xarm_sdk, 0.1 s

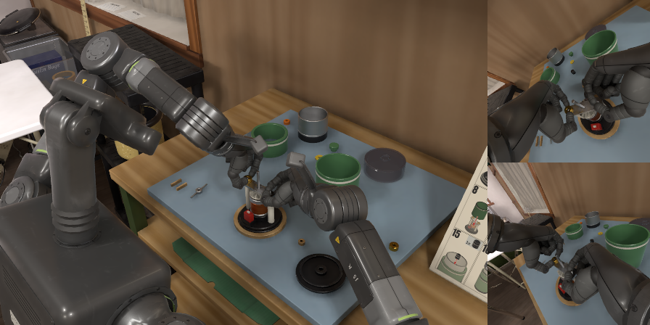R 433 -20 106, -37 73 -57, 89 46 1, 0, tips 19 39 105, 19 53 106, 6 43 71, -10 41 64, -22 39 58. L 437 34 108, 0 0 -100, -96 -29 0, 4, tips 18 -33 106, 18 -61 108, 7 -44 70, -10 -40 62, -21 -39 56. Base. Camera -84 -587 745, 52 62 -59, 74 -67 -6
right.set_servo_cartesian([432.5, -19.9, 105.5, 178.5, -55.3, 118.7])
right.set_gripper_position(0)
right.move_thumb(19.0, 39.2, 105.1)
right.move_index(19.3, 53.4, 105.9)
right.move_middle(6.4, 43.1, 71.4)
right.move_ring(-9.8, 40.7, 63.6)
right.move_little(-21.7, 39.2, 57.6)
left.set_servo_cartesian([436.7, 34.1, 107.7, -180.0, -0.1, -72.9])
left.set_gripper_position(39)
left.move_thumb(18.1, -33.3, 105.8)
left.move_index(18.3, -61.5, 107.9)
left.move_middle(6.7, -44.0, 70.3)
left.move_ring(-9.7, -40.0, 62.2)
left.move_little(-20.8, -39.2, 56.1)
base.move(0.0, 0.0, 0.0)

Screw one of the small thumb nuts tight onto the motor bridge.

right.set_servo_cartesian([432.4, -20.2, 97.4, 179.9, -55.4, 117.5])
right.set_gripper_position(4)
right.move_thumb(17.4, 38.2, 105.9)
right.move_index(18.3, 56.0, 108.2)
right.move_middle(6.4, 43.2, 72.4)
right.move_ring(-9.8, 40.7, 63.7)
right.move_little(-21.5, 39.2, 57.7)
left.set_servo_cartesian([437.7, 33.4, 106.7, -180.0, 0.0, -81.4])
left.set_gripper_position(0)
left.move_thumb(19.1, -48.3, 97.8)
left.move_index(21.3, -44.5, 97.9)
left.move_middle(6.6, -43.9, 68.2)
left.move_ring(-9.7, -40.0, 60.0)
left.move_little(-20.4, -39.9, 54.9)
base.move(0.2, -0.1, 0.0)
